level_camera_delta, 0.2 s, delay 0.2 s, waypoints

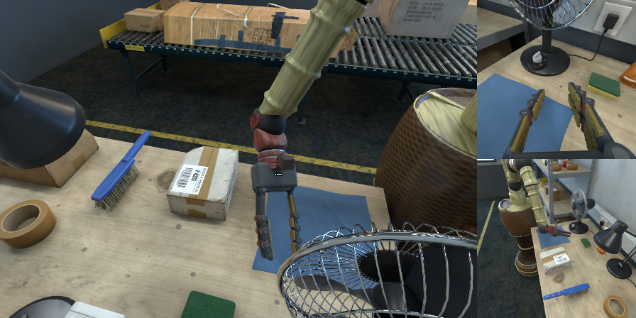R 94 502 276, 8 58 -81, -97 -16 -21, 52. Camera 576, 1 67 74, 100 -1 0

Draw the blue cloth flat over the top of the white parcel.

R495511502500501500500
